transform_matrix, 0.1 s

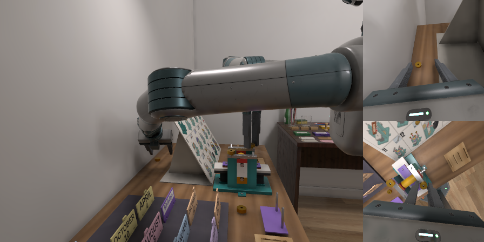R 369 -14 138, 0 0 -100, -54 -84 0, 30. L 759 -72 56, 25 -72 -65, -95 -32 0, 76. Camera 281 793 363, 39 -90 -17, -92 -39 -3
right matrix: 0.841 -0.542 0.000 0.369 -0.542 -0.841 -0.001 -0.014 0.000 0.000 -1.000 0.138; gripper: 0.030
left matrix: 0.209 -0.946 0.246 0.759 -0.613 -0.323 -0.721 -0.072 0.762 0.000 -0.648 0.056; gripper: 0.076

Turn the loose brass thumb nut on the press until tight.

right matrix: 0.998 0.065 -0.001 0.369 0.065 -0.998 -0.001 -0.014 -0.001 0.001 -1.000 0.137
left matrix: 0.210 -0.946 0.246 0.759 -0.613 -0.323 -0.721 -0.072 0.762 0.000 -0.648 0.056
